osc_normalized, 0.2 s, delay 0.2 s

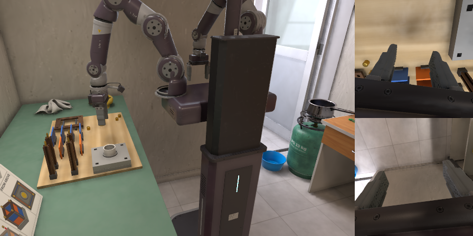R 344 -62 213, 0 0 -100, 0 100 0, 94. L 157 464 120, -1 0 -100, -97 26 1, 57. Base. Camera -858 496 563, 86 -31 -41, -34 -94 1

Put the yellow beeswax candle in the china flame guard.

[0.000, 0.000, 0.000, 0.000, 0.000, 0.000, -1.00, 0.274, 0.005, 0.005, 0.000, 0.000, 0.000, -0.20, 0.000, 0.000, 0.000]
